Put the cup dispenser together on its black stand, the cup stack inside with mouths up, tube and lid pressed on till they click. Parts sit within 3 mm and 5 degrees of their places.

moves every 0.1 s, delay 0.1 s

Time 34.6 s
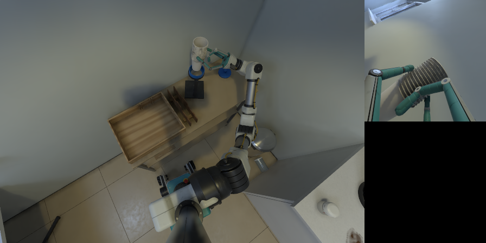C569 R521655404406468514529453583079t500462699i462478622m455532702e588716309

hold
R499511497500500498500
R499524496500500497500
R499537496500500497500
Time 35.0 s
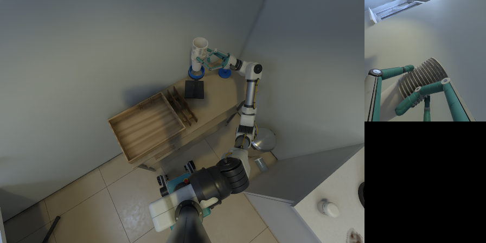C569 R521658403406469515528452583079t500462699i462478622m455532702e588717308

R499543496500500498500
R499545497500500498500
R499545497
R499538498
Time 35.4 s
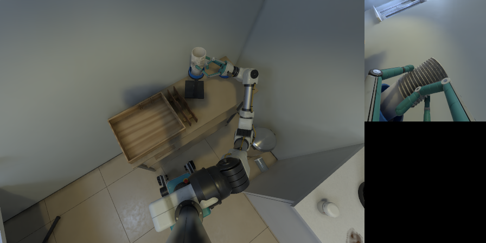C569 R521672403405471515528452583079t500462699i462478622m455532702e587721304

R499531498
R499520498
R500513498
hold
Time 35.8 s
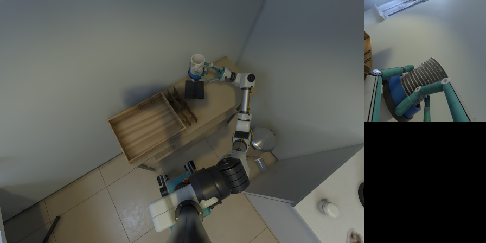C569 R521683403405472515527451583079t500462699i462478622m455532702e585724302

hold
R499499499
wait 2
Rt500488500m490506500
Rt500486501m487507499
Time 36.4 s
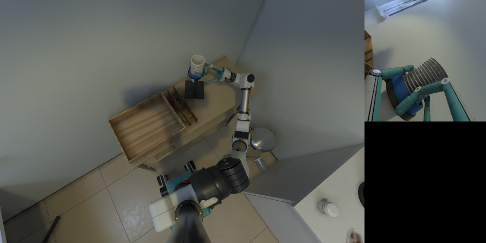C569 R521684403405472515527451583079t500462699i462478622m455532702e584725302

Rt500486501m487507499
Rt500486500m486506498
Rt500485500m492501499
Rt500485499m496498499
